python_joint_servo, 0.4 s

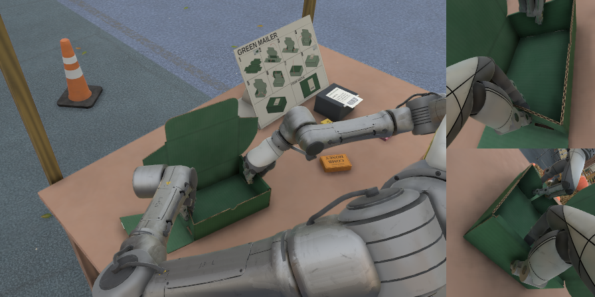R joints 28 37 -56 105 41 -46 -20, 571 -89 49, 27 -4 -96, 23 97 3, 0, tips 17 40 132, 18 59 133, 7 49 68, -11 47 61. L joints 43 42 -64 91 73 -47 -16, 609 139 46, -11 3 -99, -41 91 7, 0, tips 17 -39 135, 20 -54 134, 7 -48 68, -11 -46 59. Torso joints 841. Base. Camera 24 559 938, 54 -51 -67, -69 -73 0
right.servo_j([0.492, 0.654, -0.985, 1.828, 0.718, -0.810, -0.354])
right.gripper.move(0.000)
right.move_thumb(0.017, 0.040, 0.132)
right.move_index(0.018, 0.059, 0.133)
right.move_middle(0.007, 0.049, 0.068)
right.move_ring(-0.011, 0.047, 0.061)
left.servo_j([0.757, 0.733, -1.110, 1.580, 1.271, -0.823, -0.288])
left.gripper.move(0.000)
left.move_thumb(0.017, -0.039, 0.135)
left.move_index(0.020, -0.054, 0.134)
left.move_middle(0.007, -0.048, 0.068)
left.move_ring(-0.011, -0.046, 0.059)
torso.move(0.841)
base.move(0.000, 0.000, 0.000)

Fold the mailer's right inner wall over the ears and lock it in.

right.servo_j([0.485, 0.652, -0.996, 1.789, 0.738, -0.782, -0.381])
right.move_thumb(0.017, 0.051, 0.129)
right.move_index(0.020, 0.049, 0.130)
right.move_middle(0.007, 0.048, 0.068)
right.move_ring(-0.011, 0.046, 0.061)
left.servo_j([0.760, 0.724, -1.115, 1.562, 1.286, -0.832, -0.291])
left.move_thumb(0.019, -0.059, 0.127)
left.move_index(0.021, -0.042, 0.129)
left.move_ring(-0.011, -0.047, 0.060)
torso.move(0.839)
